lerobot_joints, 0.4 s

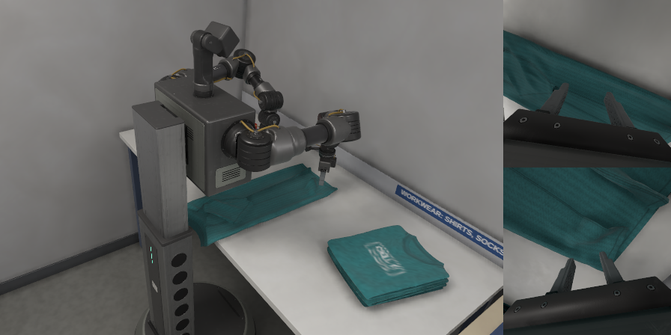R joints 90 6 -114 70 -68 8 25, 586 -97 73, 0 0 -100, 76 65 0, 45. L joints 96 15 -113 116 -64 9 104, 385 104 112, -22 -4 -97, 97 10 -22, 67. Torso joints 787. Base. Camera -577 -1069 1046, 52 66 -53, 81 -59 6
{"right_j1.pos": 90.1, "right_j2.pos": 6.0, "right_j3.pos": -113.5, "right_j4.pos": 70.2, "right_j5.pos": -67.7, "right_j6.pos": 8.2, "right_j7.pos": 25.2, "right_grip.pos": 41, "left_j1.pos": 96.5, "left_j2.pos": 15.4, "left_j3.pos": -113.4, "left_j4.pos": 115.5, "left_j5.pos": -63.7, "left_j6.pos": 8.9, "left_j7.pos": 104.2, "left_grip.pos": 61, "t1.pos": 786.6, "forward.pos": 0.0, "left.pos": 0.0, "turn_left.pos": 0.0}

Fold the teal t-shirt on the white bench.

{"right_j1.pos": 88.6, "right_j2.pos": 4.4, "right_j3.pos": -111.9, "right_j4.pos": 63.1, "right_j5.pos": -69.4, "right_j6.pos": 8.7, "right_j7.pos": 33.3, "right_grip.pos": 39, "left_j1.pos": 96.9, "left_j2.pos": 12.9, "left_j3.pos": -115.4, "left_j4.pos": 100.5, "left_j5.pos": -64.8, "left_j6.pos": 10.0, "left_j7.pos": 90.5, "left_grip.pos": 53, "t1.pos": 786.5, "forward.pos": 0.1, "left.pos": 0.0, "turn_left.pos": 0.0}
